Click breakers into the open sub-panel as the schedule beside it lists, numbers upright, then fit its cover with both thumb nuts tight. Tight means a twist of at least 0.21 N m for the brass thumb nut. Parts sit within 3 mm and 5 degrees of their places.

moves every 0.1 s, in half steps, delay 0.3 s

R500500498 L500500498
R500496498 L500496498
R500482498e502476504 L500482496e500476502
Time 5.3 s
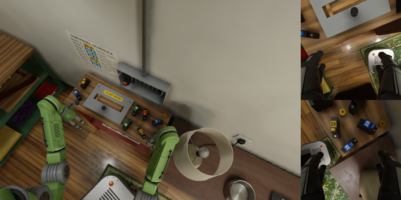C567 R520745293493599514584498555126t518426647i518574647m482574647r482426647e498714218 L397745325511599510563500423126t518574647i518426647m482426647r482574647e399712247

R500464496e502460502 L500464496e500460502
R500452496e502450502 L500454496e500450504
R500456496e502452502 L498456496e500454504
R500466498e502456502 L500466496e500458502
R500484498e500472502 L500482498
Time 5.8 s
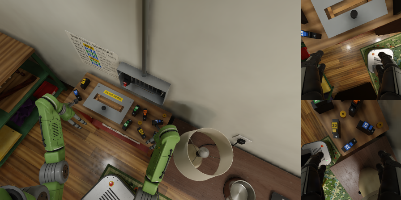C567 R520740293493599513584498555126t518426647i518574647m482574647r482426647e498710218 L397740325511599510564500423126t518574647i518426647m482426647r482574647e399708248

hold
L500502498
R500500498
hold
R500498498t500502500i500499500m500499500r500501500 L498500498t500498500i500502500m500502500r500498500
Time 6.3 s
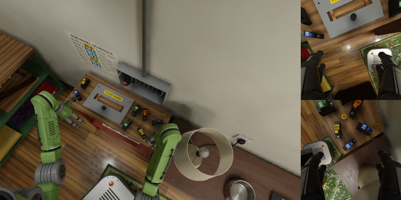C567 R520734293493599513584498555126t518426647i518574647m482574647r482426647e498703218 L397734325511599509563500423126t518574647i518426647m482426647r482574647e399700247

R509490509507492486500t500507500i500493500m500493500r500507500 L486502507505508512500t500493500i500507500m500507500r500493500
R520480525512482471500t500512500i500488500m500488500r500512500e494496504 L469504520512520527500t500488500i500512500m500512500r500488500e505514510
R526470536515478461500t500511500i500489500m500489500r500511500 L460500529516526537500t500489500i500511500m500511500r500489500
R529464540515476459500t500508499i500490499m500490499r500510499 L458498533515526539500t500491500i500511500m500511500r500489500
R529458540517476459500t500506500i500491500m500491500r500509500 L460492535515526539500t500494500i500504500m500504500r500496500
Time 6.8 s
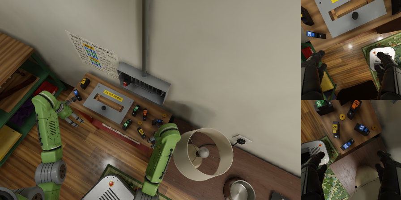C567 R522733295499599516581491558122t518431647i518569647m482569647r482431647e498703218 L395734327506599511560506420122t518569647i518431647m482431647r482569647e399701248

R529454540519478459500t500505500i500496500m500496500r500504500 L462484536515526539500t500496500i500504500m500504500r500496500
R529446540519480457500i500498500m500498500r500502500 L466478534513524541500t500496500i500504500m500504500r500496500
R529440540519480457500t500506501i500482500m500482500r500518500 L468474536513524541500t500501500
R528432538519482455500t500499500i500498500m500498500r500502500 L471470538513526541500t500499500
R524428536519482455500t500502500i500496500m500496500r500504500 L475466538513526541500t500501500i500502500m500502500r500498500
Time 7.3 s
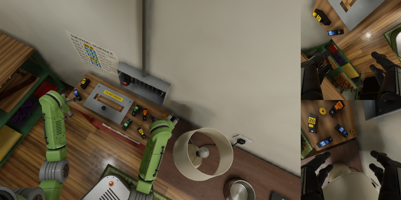C567 R530722307529590533558457569095t518444647i518555647m482555647r482445647e493702220 L383732337477594526533533411097t518556647i518443647m482443647r482557647e401705249

R522424533519484455500t500500499i500508499m500508499r500492499 L480460537513526541500t500492500i500513500m500513500r500487500
R522420532519484457500 L484456535513524541500t500498500i500501500m500501500r500499500
R518414527519486455500i500504500m500504500r500496500 L488452535513524541500i500498500m500498500r500502500
R517408523519486455500 L492448536513524541500
R515406519519488455500 L498444536513524543500e508498499
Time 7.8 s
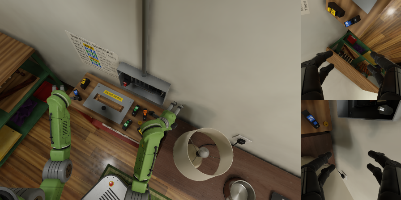C567 R538702318553567552524429567088t518447647i518551647m482551647r482449647e489702221 L376722348453577544497548412084t518552647i518452647m482452647r482548647e403707250

R513402515519490453500 L502442534511524543500
R509400509519492453500 L508440531511522543500
R506400500519492453500 L512436529511522543500
R504398494517494453500 L520436527511522543500
R503400490517496453500 L524434526511522543500
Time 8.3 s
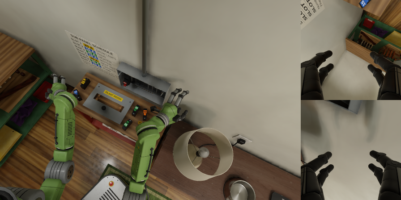C567 R542676324567532567485418555091t518447646i518553647m482553647r482447647e487702221 L374707359440551562460548422090t518553647i518447647m482447647r482553647e405708250

R499400484517498451500 L531432522513520543500
R495402478515500451500 L535434520513520543500
R494404472513502451500 L539436517511520543500
R492408469513502451500 L543434513511520543500
R488412465511504451500 L550434509511518545500
